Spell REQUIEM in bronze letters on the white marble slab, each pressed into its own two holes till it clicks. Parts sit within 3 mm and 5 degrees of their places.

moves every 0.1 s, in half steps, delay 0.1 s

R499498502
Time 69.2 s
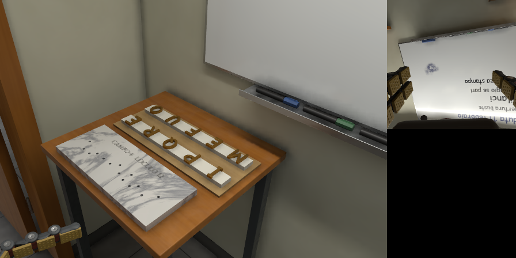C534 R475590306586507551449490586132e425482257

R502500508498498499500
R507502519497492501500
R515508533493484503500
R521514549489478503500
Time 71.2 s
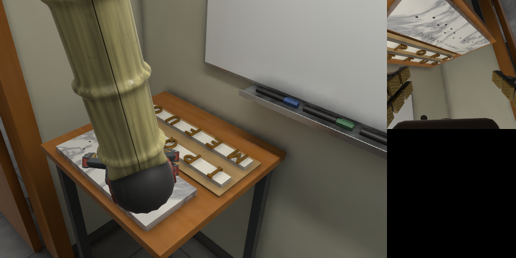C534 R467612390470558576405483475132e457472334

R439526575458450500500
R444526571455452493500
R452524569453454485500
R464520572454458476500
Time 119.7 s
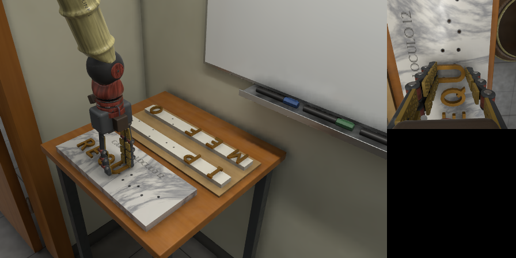C534 R452647425500600499430499429049e428481393

hold
R498496499500500500510
R498496499500500500508
hold
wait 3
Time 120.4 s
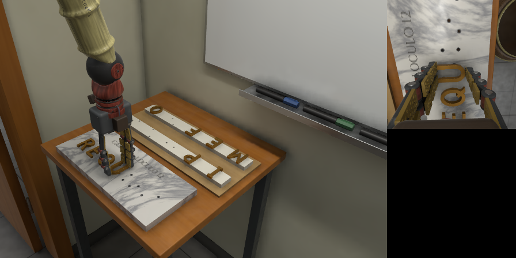C534 R452647426500600499430499429055e428481393

hold
hold
R499494497
R499490497
R501486498
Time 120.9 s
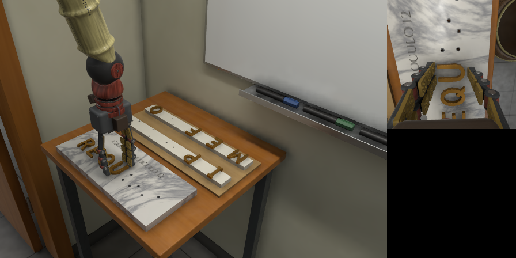C534 R452646425500600499430499429057e428481393

R501486498
hold
R498494499
R498496499500500500482
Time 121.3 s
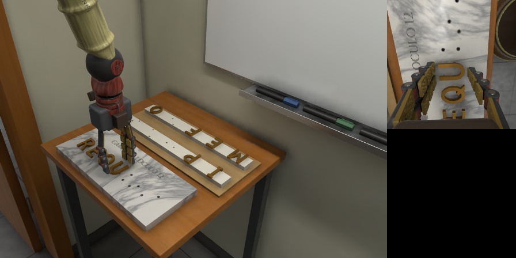C534 R452645425500600499430499429057e427479392

hold
hold
hold
hold
hold
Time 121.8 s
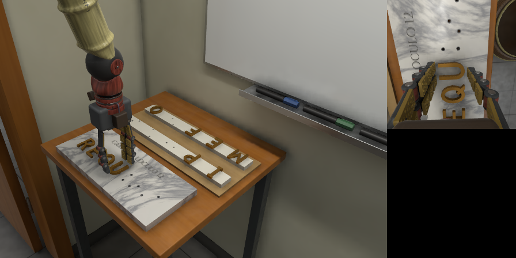C534 R452644426500600499430499429053e427479392

hold
hold
hold
R499502497
R499506497
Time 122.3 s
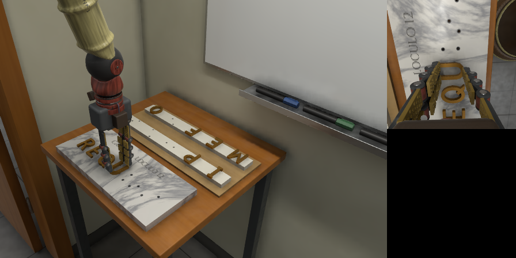C534 R452644426500600499430499429039e427479392

R499508497
R500506500
R500512500
R500516500
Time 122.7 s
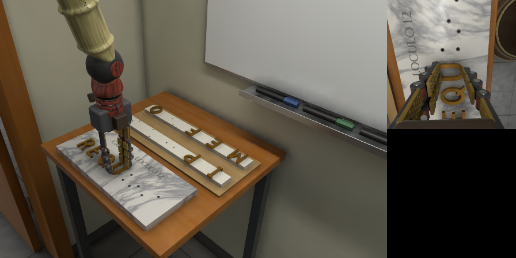C534 R452646425500600499430499429039e427480392

R501520498
R500498500
hold
hold
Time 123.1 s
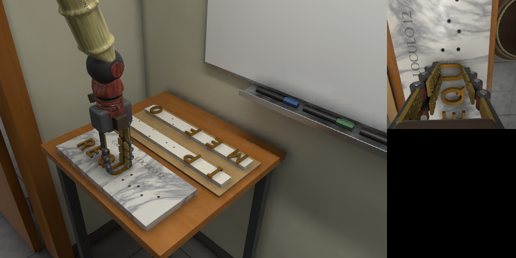C534 R452646426500600499430499429039e428480393

hold
hold
hold
R498496496
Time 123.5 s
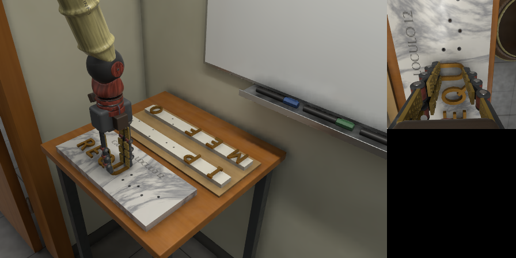C534 R452646426500600499430500429039e427480392

R498486496
R502474497
R523462498
R544458497500500500523
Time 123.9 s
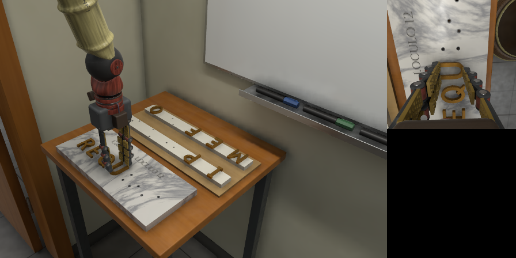C534 R453643426500600499430500429039e427477390

R572464498
R592474496
R606482496
R609488495
